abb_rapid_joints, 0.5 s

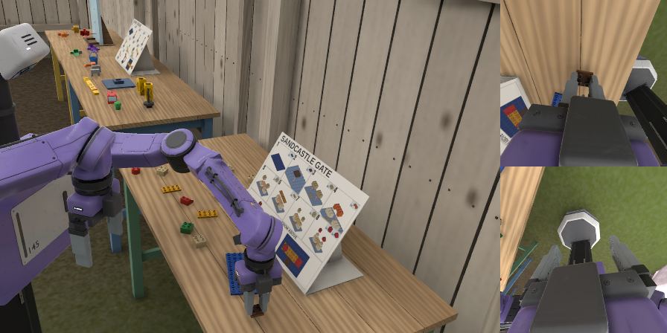R joints 152 40 68 116 -5 -110 103, 341 -110 1010, 0 0 -100, 0 -100 0, 94. L joints 105 5 63 53 -34 -95 16, 622 47 795, 1 0 -100, -81 -58 -1, 24. Torso joints 573. Base. Camera 779 -699 1551, -22 86 -46, 96 28 6
T_ROB_R: MoveAbsJ [151.6,39.8,67.9,116.4,-5.3,-110.0,102.8], vmax, fine, tool0;
T_ROB_R: g_MoveTo 94.0;
T_ROB_L: MoveAbsJ [105.1,5.3,62.6,53.2,-34.0,-94.6,15.5], vmax, fine, tool0;
T_ROB_L: g_MoveTo 24.5;
Set_torso [573.2];
Set_base [0.0,0.0,0.0];

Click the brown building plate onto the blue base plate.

T_ROB_R: MoveAbsJ [151.7,39.7,68.0,116.2,-5.0,-110.2,102.8], vmax, fine, tool0;
T_ROB_L: MoveAbsJ [113.1,30.1,61.9,86.1,-41.8,-91.0,13.5], vmax, fine, tool0;
T_ROB_L: g_MoveTo 0.3;
Set_torso [572.1];
